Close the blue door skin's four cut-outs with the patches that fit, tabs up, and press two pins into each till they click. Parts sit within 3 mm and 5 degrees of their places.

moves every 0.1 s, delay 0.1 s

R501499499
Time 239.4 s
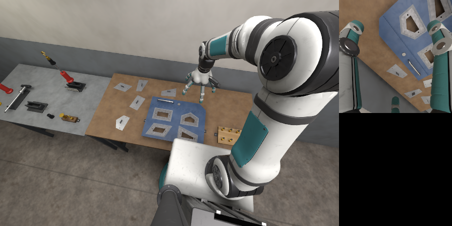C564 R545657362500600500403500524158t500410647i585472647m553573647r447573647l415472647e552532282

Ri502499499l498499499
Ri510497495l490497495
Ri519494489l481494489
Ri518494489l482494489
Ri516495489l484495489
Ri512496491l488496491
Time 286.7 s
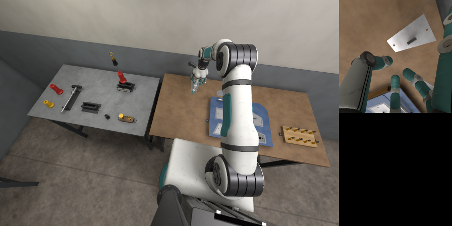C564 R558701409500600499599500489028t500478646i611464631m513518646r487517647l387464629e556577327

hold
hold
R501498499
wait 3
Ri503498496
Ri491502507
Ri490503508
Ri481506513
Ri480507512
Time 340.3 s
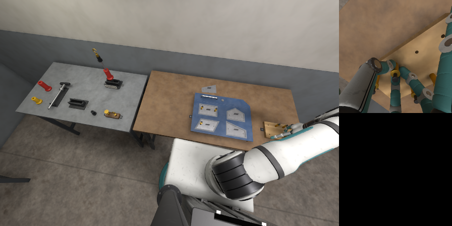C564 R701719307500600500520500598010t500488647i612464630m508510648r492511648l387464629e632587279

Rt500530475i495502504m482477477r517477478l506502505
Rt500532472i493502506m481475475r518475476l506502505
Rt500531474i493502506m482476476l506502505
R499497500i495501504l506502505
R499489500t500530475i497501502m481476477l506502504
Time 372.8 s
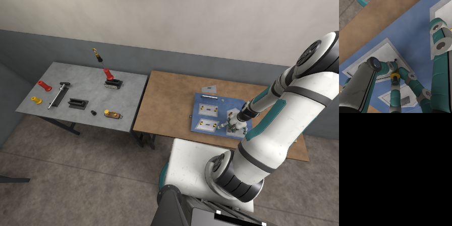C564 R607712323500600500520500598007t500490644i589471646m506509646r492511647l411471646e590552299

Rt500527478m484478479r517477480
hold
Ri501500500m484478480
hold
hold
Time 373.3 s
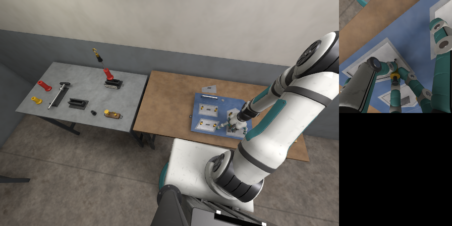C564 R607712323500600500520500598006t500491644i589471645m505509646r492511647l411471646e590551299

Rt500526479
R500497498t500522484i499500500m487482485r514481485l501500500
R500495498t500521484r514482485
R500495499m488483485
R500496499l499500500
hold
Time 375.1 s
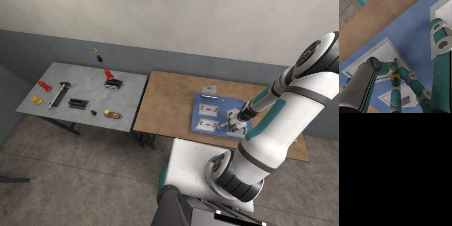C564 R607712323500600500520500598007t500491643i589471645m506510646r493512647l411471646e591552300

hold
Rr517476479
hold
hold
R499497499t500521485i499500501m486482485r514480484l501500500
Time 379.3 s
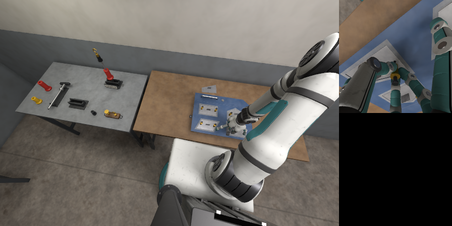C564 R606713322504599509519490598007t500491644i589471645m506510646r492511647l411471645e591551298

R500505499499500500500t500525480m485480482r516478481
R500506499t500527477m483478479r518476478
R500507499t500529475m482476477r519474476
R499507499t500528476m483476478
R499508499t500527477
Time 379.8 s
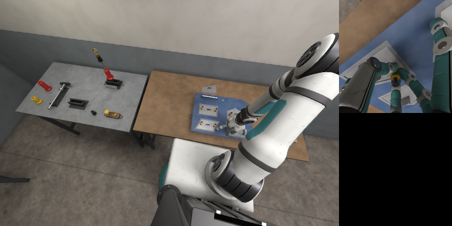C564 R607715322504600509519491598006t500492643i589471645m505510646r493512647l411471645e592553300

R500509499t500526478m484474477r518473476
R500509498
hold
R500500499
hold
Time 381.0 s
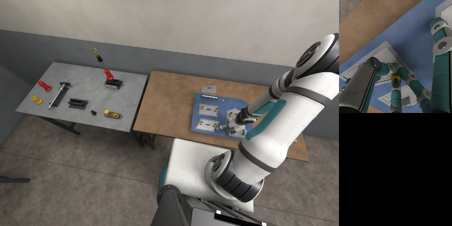C564 R607715322504600509519491598006t500493642i589471645m505510646r493513647l411471645e592553300

hold
R500499499500500500500
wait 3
Rt500522484m486479483r515477482
Rt500509494m494491494r506491494
Rt500499500m500500499r500500499
Rm500500499r500500499
Rm500500499r500500499
Rt500500499
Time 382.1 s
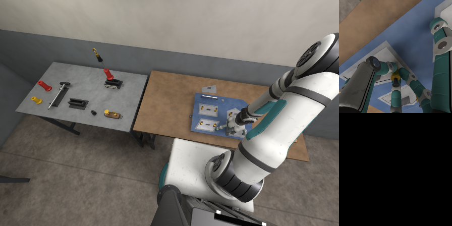C564 R606715322504600509520491598010t500491643i589471645m507512646r492514647l411471645e592553300

Rt500497500i502500499m502502500r499501500l498499499
Rt500492501i508497496m505505500r496504500l492497496
Rt500489503i515495491m506506500r496503499l485495491
Rt500489504i515495491m504504501l484495490
Rt500495503i513496491r499500500l486495490
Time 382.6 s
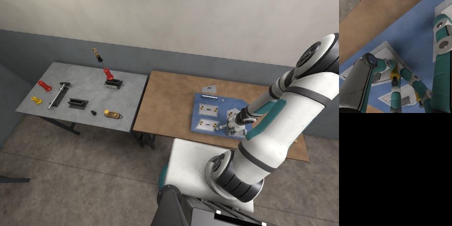C564 R606715322504600509520491598021t500483644i597469641m510515646r489517647l404469641e592553300

Rt500500501i509497492l490497492
Ri506498495m500499500l494498495
R500501498l496499497
R500502498499500500500
R499501499499500501500i504499496
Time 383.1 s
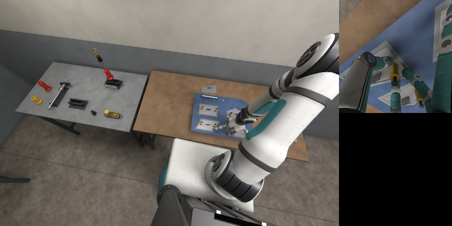C564 R606715322504600509519491598026t500479646i610464632m512517647r488517647l388464630e592553300

R499499500i503499497
R500497500498500501500
R500497500496500502500i503499497e499499501
R501497500495500502500
R501494497494500502500
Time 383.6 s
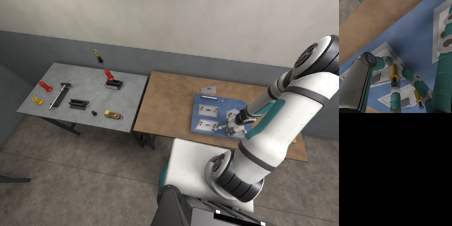C564 R606718323503600508519492598025t500479646i611464631m512517647r488517647l387464629e593555302

R503489497493500501500t500499501
R504492496494500501500
R504495497496500500500
hold
hold
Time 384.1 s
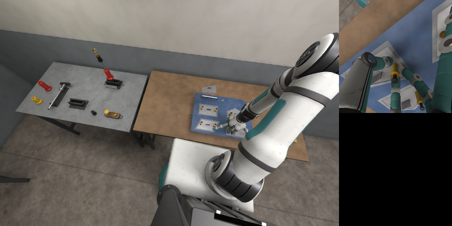C564 R607714322500600500519500598025t500479647i612464630m512517647r488517647l387464629e592553300

hold
Rt500503500i501500499m498497500r502497500
Rt500505500m497496500r503495500
Rt500505500m497496500
Rt500505500i502499498m497495500r503495500
Rt500505500m497495500r503495500
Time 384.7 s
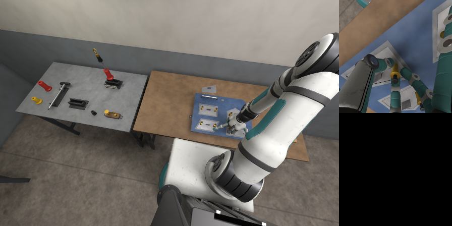C564 R606714322500600500519500598017t500484647i611464631m510513647r490514647l387464629e591553300

Rt500505500m496495500r503495500
Rm496495499r501499499
Rt500506496m496495496r504494496
Rt500519487i498501502m489486488r512484488l503501502
Rt500526481i495502505m486481483r515479483l506502505
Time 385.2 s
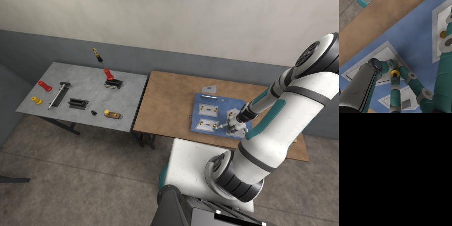C564 R606714322500600500519500598009t500487647i612464630m507509648r492511647l387464629e591553300

Rt500524482i492503507l506502505
Ri492502506l506502505
Rt500523483i493502505m487483485l506502505
Ri494502504l506502505
Ri494502504l506502504
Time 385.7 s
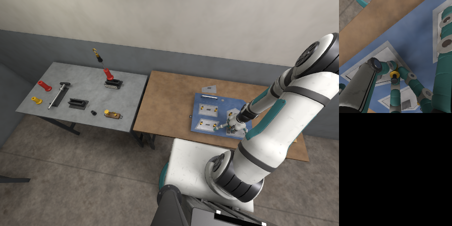C564 R606714322500600500519500598006t500489646i603467638m506508646r493510647l396466636e592553300

Ri493502504l506502504
Ri494502504r515480483
Ri495502503l505501503
hold
hold
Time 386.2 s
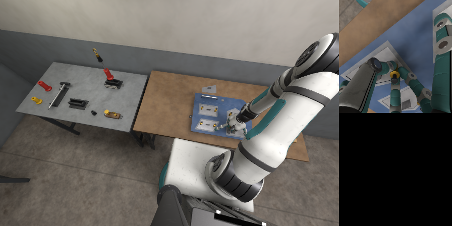C564 R606714322500600500519500598006t500489646i594469643m506508646r493510647l403469642e592553300

R499500499
R499501499i498500501m486483485
R500503499
R500506499t500526480m485481482r516477480
R500508499t500529476m483478479r518474477
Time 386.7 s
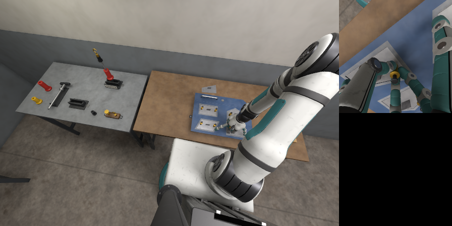C564 R606715322500600500519500598006t500489646i592470644m506508646r493510647l406469643e592553300

R500509499t500531474m482477477r519473475
R499510498m482476477r519474476
hold
hold
R500506499
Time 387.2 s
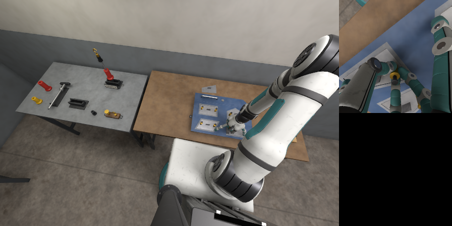C564 R606716322500600501519499598005t500490645i591470645m506508646r493510647l406469643e592555302

hold
R500505499t500524482m486481484r515479483
R500503499t500509495m495493495r505492495
R500501499t500499500m500501500r500500501
Rr500501500
Rt500500499m500500499
Rt500500499m500500499r500500499
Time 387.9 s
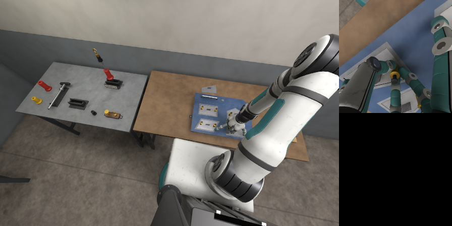C564 R606716322500600500519500598010t500488646i591470645m507509646r492512648l406469643e592555301

R500498499t500498499m501502499r499502499
R500490499t500493500i507498496m505507500r496505499l494498496
R501480499t500491501i512496492m505508501r495506499l489497493
R504469499t500494501i513496492m504505501r497503500l486495490
R509462499t500498501i512496491l490497492
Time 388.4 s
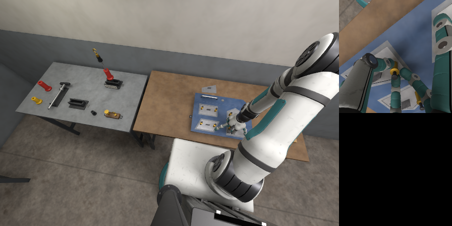C564 R606713322500600500519500598021t500481645i597468641m511514646r489516646l401468640e591552299

R523464500i510497492l492497493
R538472500i505499496l496499497
R548483501i503499498l494498494
R552492502i504499496l497499497
R553498502i504499496
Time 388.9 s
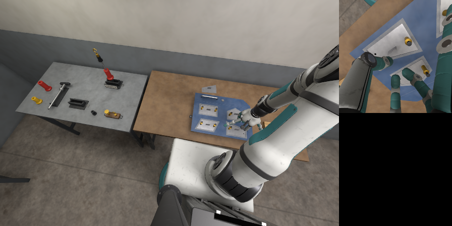C564 R621697322500600501519499598025t500479646i609465633m513516646r488517646l390464631e591543288

R553499501l499500499
R552500501
R552500501
R552499501
R552499501
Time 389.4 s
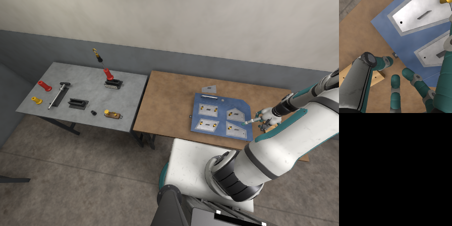C564 R649697323499600500519500598025t500479646i613464629m513516646r488517646l388464629e603551286

R551499501
R551500501
R551500502
R552500502
R551502501
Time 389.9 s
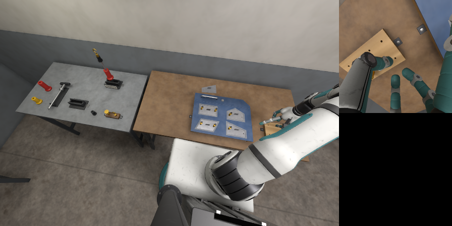C564 R677697324499600500519500598025t500479646i613464629m513516646r488517646l387464629e615563285

R550507501
R545517501
R537528501
R522536501
R508537501
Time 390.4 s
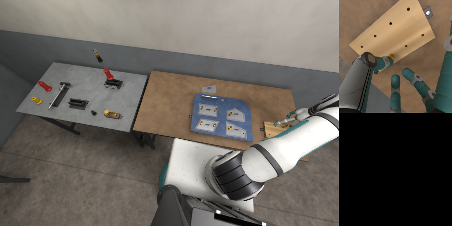C564 R702704324499600500519500598025t500479646i613464629m513516646r488517646l387464629e628584285

R500530500
R498520499
R498510499
R499504500
R500501500
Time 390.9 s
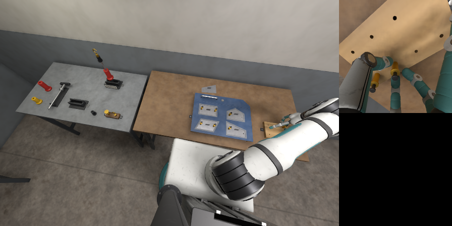C564 R704718324499600500519500598025t500479646i613464629m513516646r488517646l387464629e631596287

hold
hold
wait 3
R497498499
hold
hold
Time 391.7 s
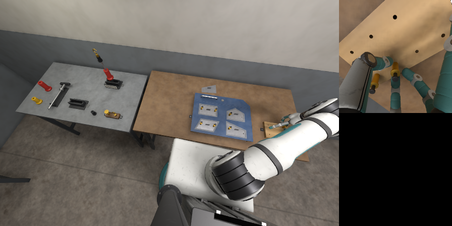C564 R704719324500600500519500598025t500479646i613464629m513516646r488517646l387464629e631596287

hold
R499499500t500503500m498498500r502497500
R499500499t500505500m497497500r503496500
hold
R499499499t500505500m497497500r503496500
Rt500505500m497496500r503496500
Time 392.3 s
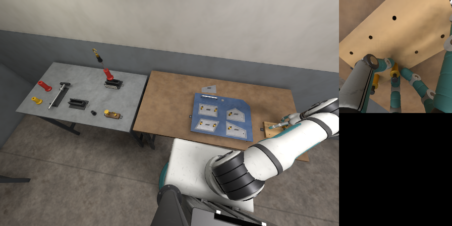C564 R704719324500600500519500598018t500483646i613464629m510514646r490514647l387464629e631596287

Rt500505500r503496500
Rt500505500m497496500r503495500
Rt500499500m497496500r500499499
Rt500502499m499499500r501497499
Rt500516490i497501503m493490492r509488491l502501502
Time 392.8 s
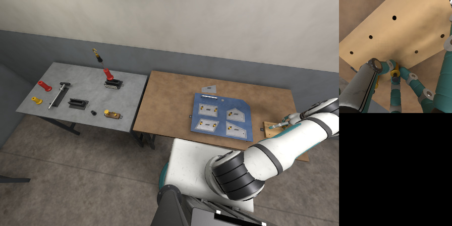C564 R704719324500600500519500598010t500487648i613464629m507510647r492511648l387464629e631596287

Rt500528480i494502505m487482484r515480483l505502505
Rr515480483l506502505
R499497499t500525482i494502505l506502505
R499489499t500524483i494502505l506502505
R497480500i494502505l506502505
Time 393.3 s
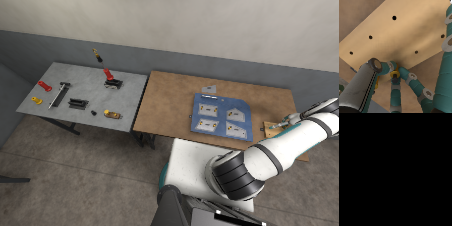C564 R704719324500600500519500598006t500490646i607466634m507509646r493510647l393466634e631596287

R488472502500502500500i494502504l506502504
R476469505500504500500i493502504l506502504
R463475509500508500500i493502504m487484486r514479484l506502504
R453485512500512500500i493502504l507502504
R448493513499514501500t500526481i493502504m486483484r515478482
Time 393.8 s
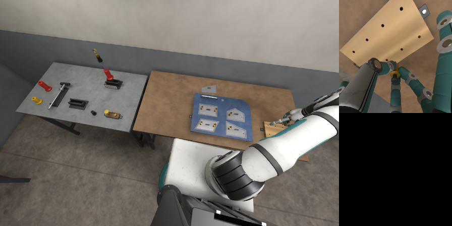C564 R695707327500600501526499597006t500489646i597469641m507509646r493510647l402468641e625581287

R447496513500515501500t500528478i494502503m484480482r517476479
R447498513500515500500t500531475m483478479r518474476l503501501
R447499513500515500500t500532473m482477478r519473475l503501501
R447499513500515501500l503501501
R447499513500515501500r519473474
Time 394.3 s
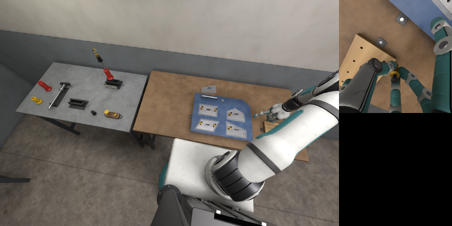C564 R668705334500600500551500586006t500490646i590471645m506509646r493510647l409471644e613567293

R448499513500515500500
R448499512500514500500
R452500511500510501500
R459502510500506501500
R475507506
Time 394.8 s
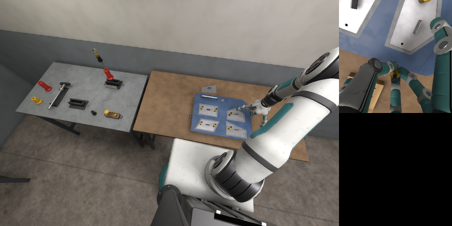C564 R641705342500600500571500571006t500490646i590471645m506509646r493510647l410471645e601559299

R490511502
R498510499
R500505499
R500501499501500500500
hold
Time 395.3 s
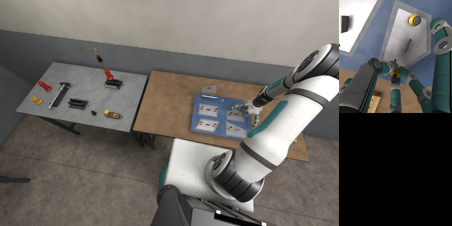C564 R634710344500600499572501569006t500490646i590471645m506509646r493510647l410471645e599561302

hold
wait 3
R501500499t500531475m481478478r519472474
hold
hold
hold
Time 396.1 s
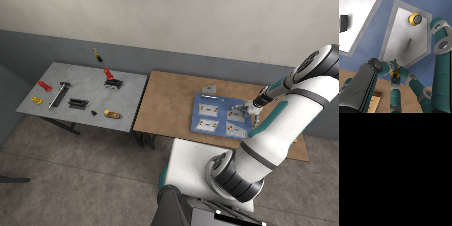C564 R635710344500600500572500569006t500490646i590471645m506509646r493510647l410471645e600561302

R500500499
R501501499
R501502499
R500504499
R500505499
R500505499
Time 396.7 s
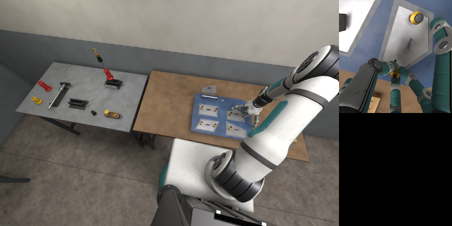C564 R635711344500600500572500569006t500490646i590471645m506509646r493510647l410471645e600562302

R500504499
R499504499
R499505499
R499507499
R499508499
